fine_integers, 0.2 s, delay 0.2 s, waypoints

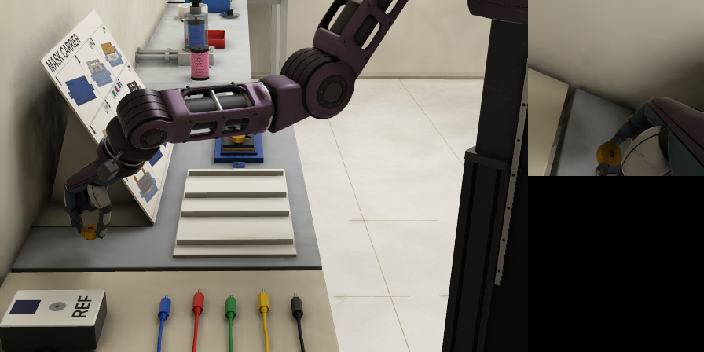R 520 -404 42, 0 0 -100, 31 -95 0, 11, tips 13 23 104, 12 56 105, 6 38 53, -9 35 47, -18 35 43. Base. Camera 1046 426 522, -67 -63 -38, -69 73 1
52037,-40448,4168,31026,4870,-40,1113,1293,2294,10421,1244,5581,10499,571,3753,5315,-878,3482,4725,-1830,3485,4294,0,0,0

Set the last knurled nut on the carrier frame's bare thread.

46432,-34225,5793,30282,8273,-45,0,1384,3474,10127,1440,4483,10185,571,3762,5317,-801,3408,4784,-1771,3390,4382,95,39,-2
